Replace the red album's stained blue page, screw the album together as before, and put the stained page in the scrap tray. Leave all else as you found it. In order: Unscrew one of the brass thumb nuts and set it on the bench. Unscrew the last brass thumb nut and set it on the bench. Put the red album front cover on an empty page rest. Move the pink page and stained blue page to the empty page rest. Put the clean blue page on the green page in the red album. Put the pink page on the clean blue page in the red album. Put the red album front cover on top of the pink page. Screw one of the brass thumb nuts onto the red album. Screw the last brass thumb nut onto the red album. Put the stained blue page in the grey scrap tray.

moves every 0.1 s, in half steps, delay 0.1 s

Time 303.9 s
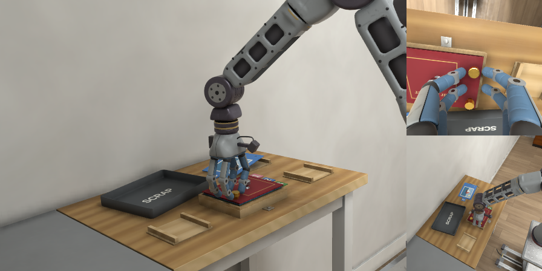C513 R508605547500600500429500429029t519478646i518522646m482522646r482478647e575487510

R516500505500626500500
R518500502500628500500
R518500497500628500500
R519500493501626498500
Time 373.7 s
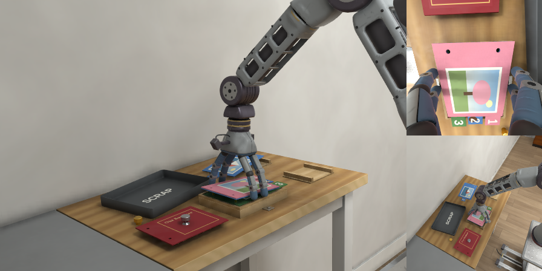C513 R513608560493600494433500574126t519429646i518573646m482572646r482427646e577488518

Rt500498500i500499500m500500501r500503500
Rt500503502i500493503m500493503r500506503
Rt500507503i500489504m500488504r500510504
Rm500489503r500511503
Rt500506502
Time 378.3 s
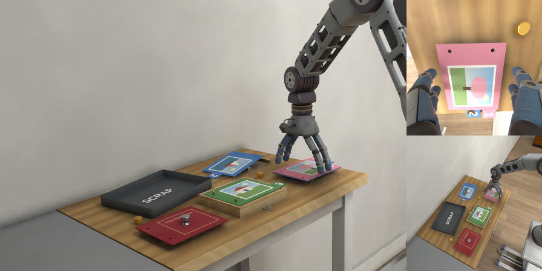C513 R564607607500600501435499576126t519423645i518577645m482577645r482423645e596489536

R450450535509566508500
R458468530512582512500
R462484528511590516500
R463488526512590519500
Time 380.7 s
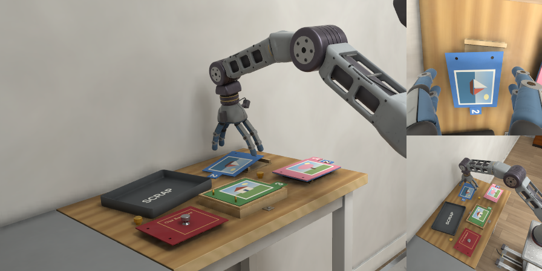C513 R519604640510599510576499435126t519423645i518577645m482577645r482423645e566522558

R501550498
R502536501
R503520502
hold
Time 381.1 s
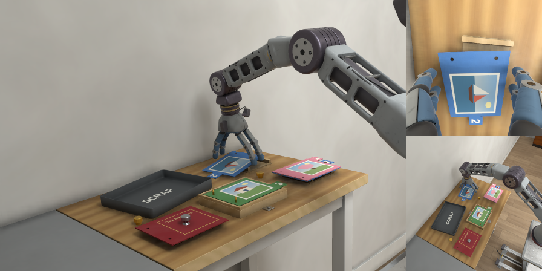C513 R519612640511599511576499435126t519423645i518577645m482577645r482423645e566524559

hold
Rt500504501i500496501m500497501r500503501
Rt500507501i500493501m500493501r500507501
Rt500510501i500490501m500490501r500510501
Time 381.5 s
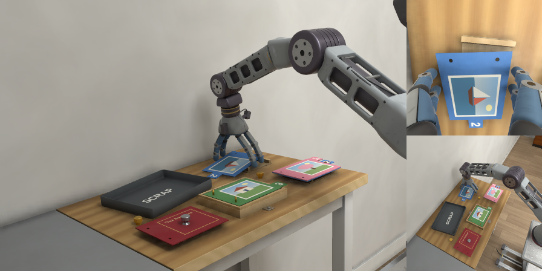C513 R519613640510599511576499435126t519425646i518575646m482575646r482425646e566524559

Rt500506500i500494500m500494500r500506500
Rt500500501i500497501m500497501r500502501
Rt500504503i500491504m500491504r500508504
hold
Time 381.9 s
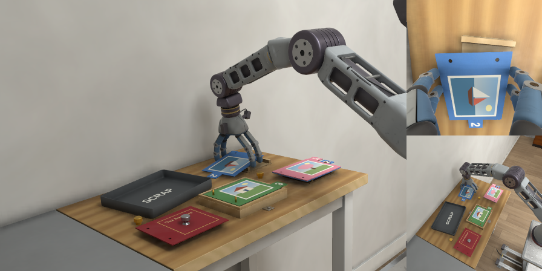C513 R519613640510599511576499435126t519429646i518571646m482571646r482429646e566524559

Ri500493503m500493503r500509503
Ri500493502m500493502
hold
Rr500508502
R500496500
R500474493
R498450480500496500500
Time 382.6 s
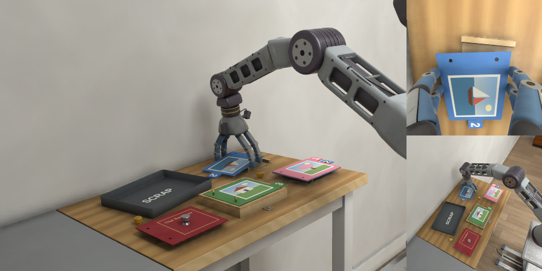C513 R519612640510599511576499435125t519429647i518570647m482570647r482430647e566524559

R497436456498480499500
R498440435495460497500
R498458423491436495500
R498482423489420495500
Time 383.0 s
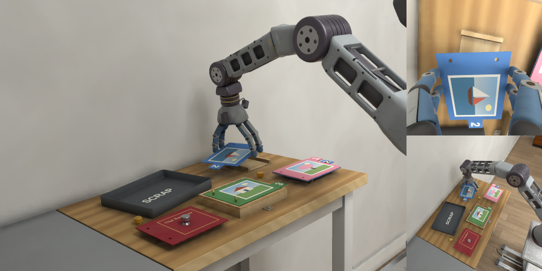C513 R519601632510599511584498446125t519429647i518570647m482570647r482430647e568514552

R497498425487412494500
R498500426489410495500
R496500427489408495500
R499500429490408496500
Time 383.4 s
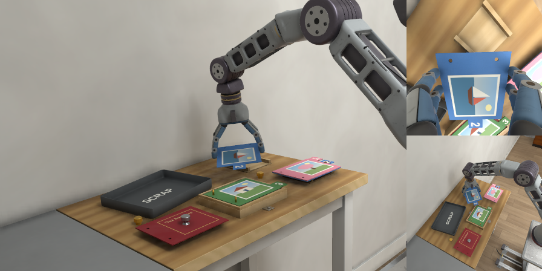C513 R518599616508599509600492503125t519429647i518570647m482570647r482430647e570504543

R497500428490410496500
R497498428489410498500
R497500428489410498500
R497500428491408499500
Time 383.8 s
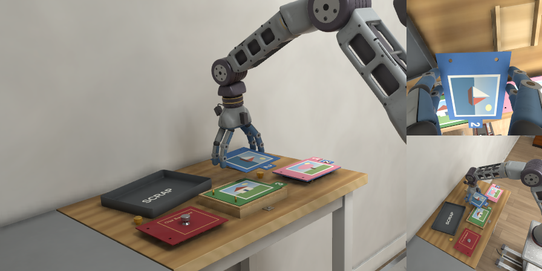C513 R517599601506600507577491563125t519429647i518570647m482570647r482430647e573497534

R497500428492408498500
R497498428494410499500
R497500428493410500500
R497498428493408500500
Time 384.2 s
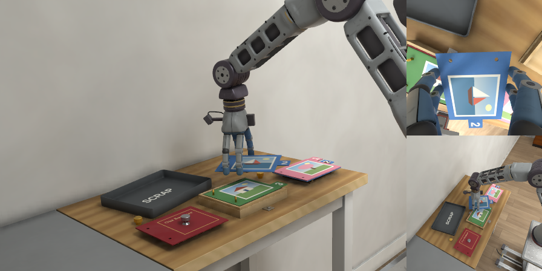C513 R517599586504600505523495597125t519429647i518570647m482570647r482430647e575492526

R497500428493408500500
R497502428494410501500
R498512426494418501500
R496522430496428502500
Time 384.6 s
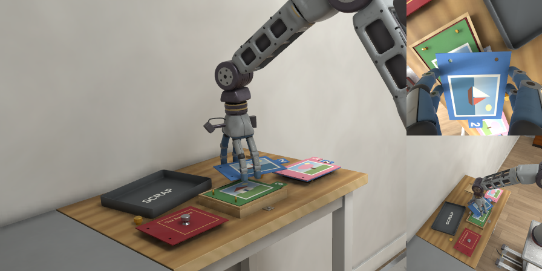C513 R516599571501600502460498592125t519429647i518570647m482570647r482430647e578488519

R498518454497456501500
hold
R501500498500498500500
hold
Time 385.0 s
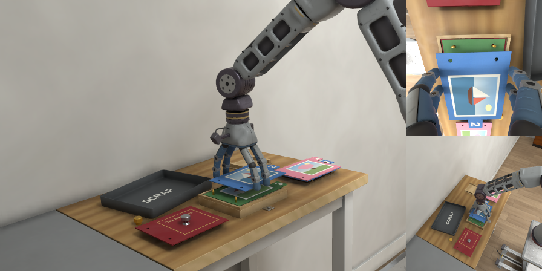C513 R515602562500600501432499573125t519429647i518570647m482570647r482430647e579486515

hold
R488502493502500497500
R478506482505500491500
R477512481507502493500
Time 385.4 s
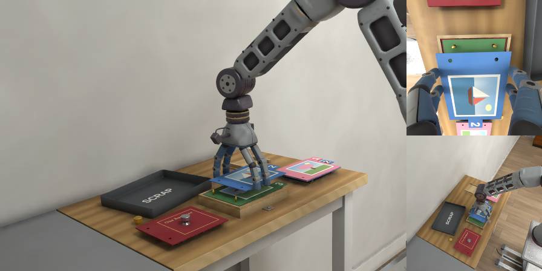C513 R515602561501600502431499573125t519429647i518570647m482570647r482430647e578486515

R485514486506502494500
R493508493
hold
R500500500
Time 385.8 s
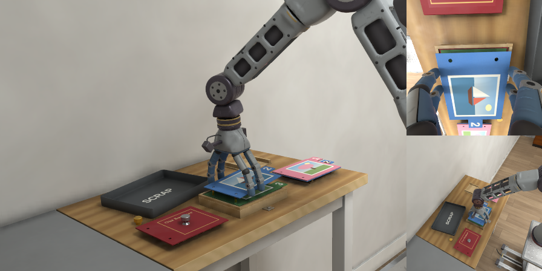C513 R511605558505600505432500573125t519429647i518570647m482570647r482430647e574488514

hold
hold
R500500500
R500504500
R500508500
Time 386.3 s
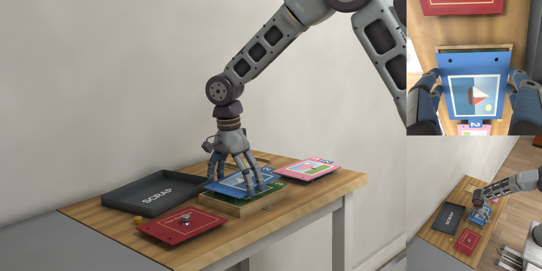C513 R511605558505600505432500573125t519429647i518570647m482570647r482430647e574488514

R500514500
R500516500
R500516500
hold
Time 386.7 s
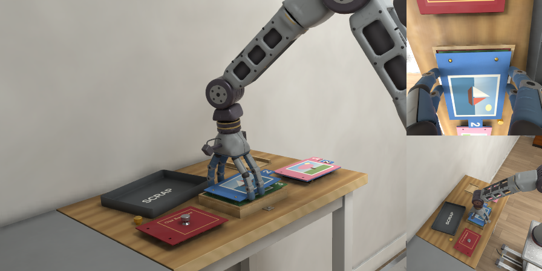C513 R511607558505600505432500573125t519429647i518570647m482570647r482430647e573489514

hold
R500500500
Rt500503501r500509503
Ri500495502m500494502r500507502
Rt500501501i500498501m500498501r500502501
Rt500499500i500501500m500501500r500499500
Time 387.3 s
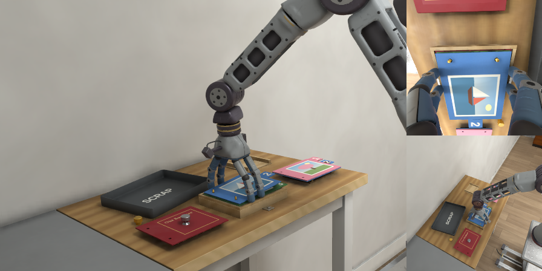C513 R511608558505600505432499573125t519429647i518570647m482570647r482430647e573489515

hold
Rt500499500i500501500m500501500r500499500
Rt500499500i500501500m500501500r500499500
Rt500497499i500503499m500503499r500497499
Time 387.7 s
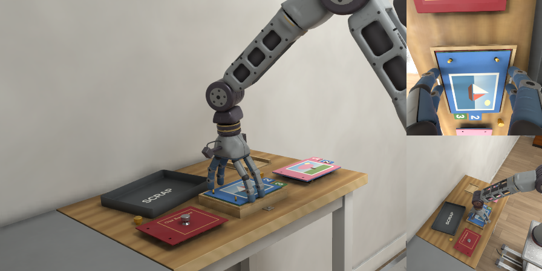C513 R511608558505600505432499573126t519427647i518572647m482572647r482428647e573489515

Rt500496498i500505498m500504498r500496498
Rm500504498
Rm500503499
hold
Rr500499500
R500496500
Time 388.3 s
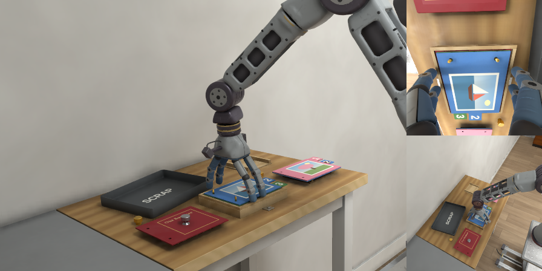C513 R511608558505600505432500573126t519423645i518576645m482577645r482424645e573489515

R505470503
R514444511
R537438532505500508500
R559450550511500513500
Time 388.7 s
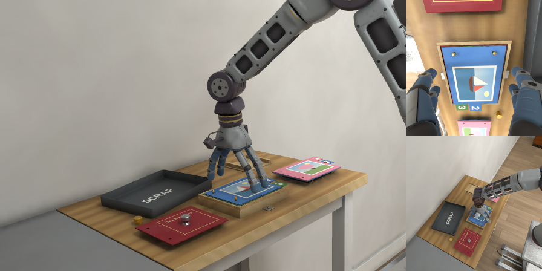C513 R513601560505600506432499573126t519423645i518576645m482577645r482423645e576487513

R576464563516500519500
R580478565517500522500
R583484567517500522500
R580488568515502518500
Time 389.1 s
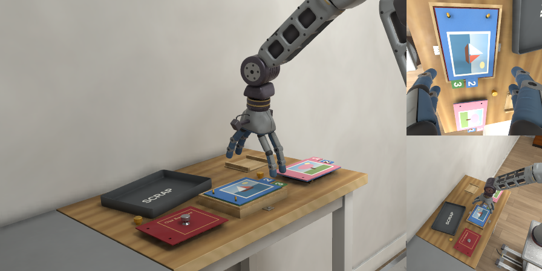C513 R528594573490598516433482572126t519423645i518576645m482577645r482423645e591481510

R579494570505502510500
R579502570497502501500
R578508571487502490500
R578514571482502484500
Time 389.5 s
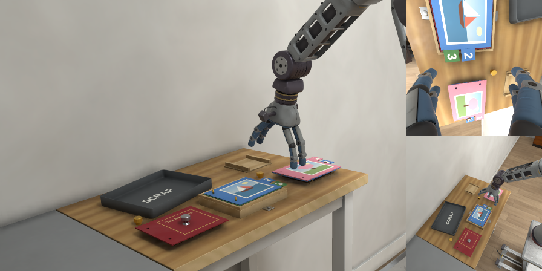C513 R545593587485597518435477572126t519423645i518576645m482577645r482423645e600479511

R575520572478502482500
R573526568478502482500
R564540560483500485500
R551550547492500490500
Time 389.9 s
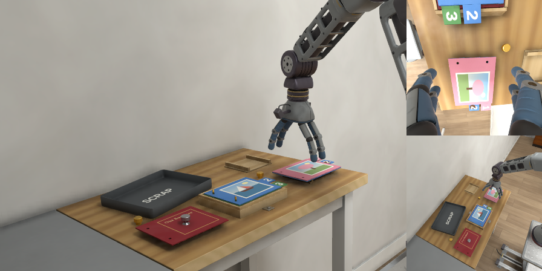C513 R561598601497600503434496575126t519423645i518576645m482577645r482423645e598484525

R529536525
hold
R500500500500500500500
hold
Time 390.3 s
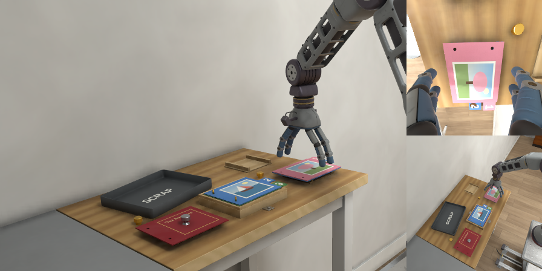C513 R566604606500600501434499575126t519423645i518576645m482577645r482423645e597488533

hold
R500522500
R500542500
R500548500
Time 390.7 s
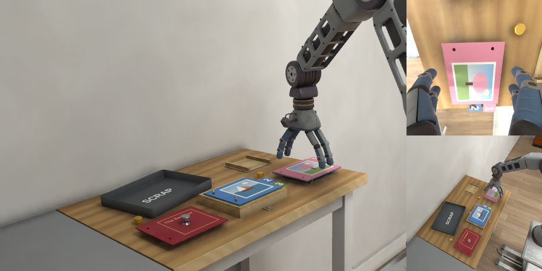C513 R566607606500600501434499575126t519423645i518576645m482577645r482423645e597488534

R500534500
R501520498
hold
hold
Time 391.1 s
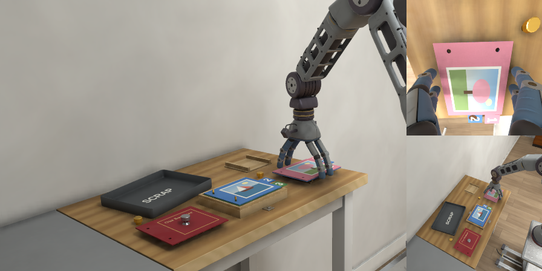C513 R566613606500600501434500575126t519423645i518576645m482577645r482423645e596491538

Rt500503502i500500501m500498501r500502501
Rt500507502i500496502m500495502r500506502
Rt500510501i500492501m500491501r500509501
Rt500509500i500489501m500489501r500511501
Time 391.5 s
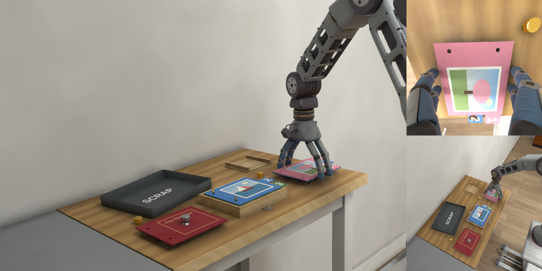C513 R566613606500600501434499575126t519429647i518574646m482574646r482427646e596491538

Rt500499500i500498500m500501500r500505500
Rt500501502i500495502m500495502r500504502
Rt500503502i500494503m500493503r500505503
Rt500503501m500493502
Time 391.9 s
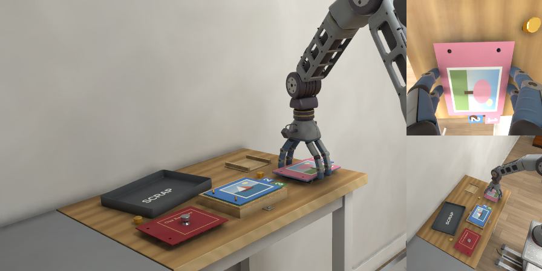C513 R566613606500600501434499575126t519430647i518571646m482571646r482430646e596491538

Ri500496502m500495502r500506502
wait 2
R499490502
R499480502
R500472500
R500474500
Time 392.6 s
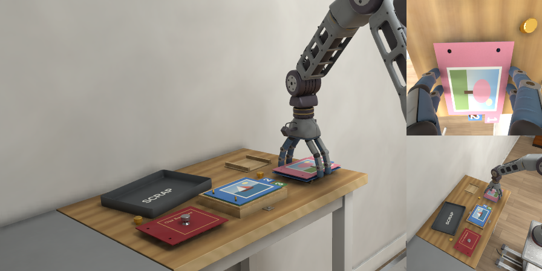C513 R566611606500600501434499575125t519430647i518571647m482571647r482430647e596490537

R500482500
R500494500
hold
hold
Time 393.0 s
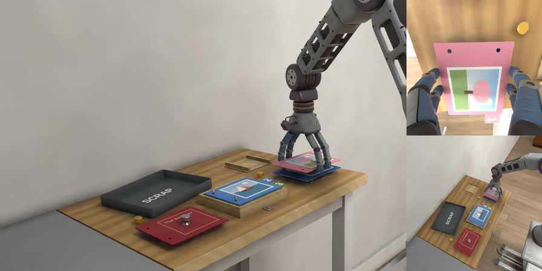C513 R566607606500600501434499575125t519430647i518571647m482571647r482430647e597489535

R495478497
R486456489
R463452468
R441468447
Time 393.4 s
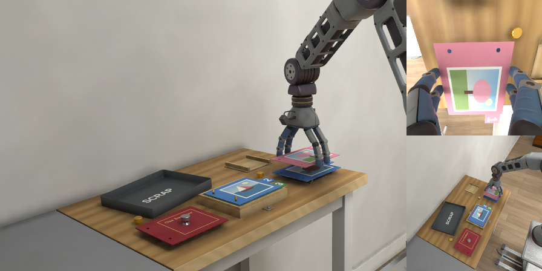C513 R564602604500600501434499575125t519430647i518571647m482571647r482430647e597487533

R428484434501498498500
R424494432
R422500431500498500500
R421500433
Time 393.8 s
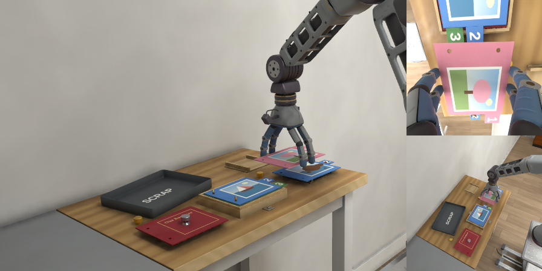C513 R549599591501600501434499575125t519430647i518571647m482571647r482430647e594485525

R421500433500498500500
R422500431
R422500431500496500500
R424502432
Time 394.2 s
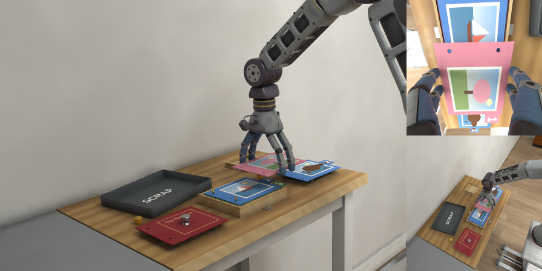C513 R533599577501600502433499574125t519430647i518571647m482571647r482430647e588484519

R428512437
R437520445
R462516467
R485506486
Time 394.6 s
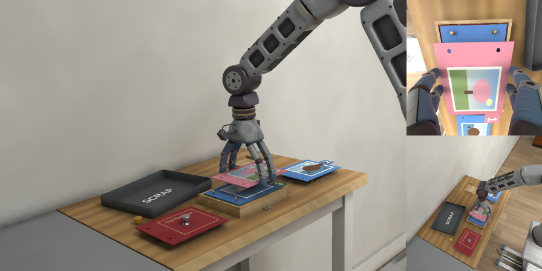C513 R519602565501600502432499573125t519430647i518571647m482571647r482430647e581485516

hold
hold
R490504494502498497500
R480508483506498494500
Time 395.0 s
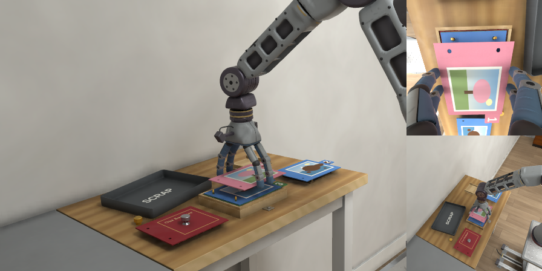C513 R518602564501600502432499573125t519430647i518571647m482571647r482430647e580486515

R478514482506500494500
R487514487
R493512493501500498500
hold
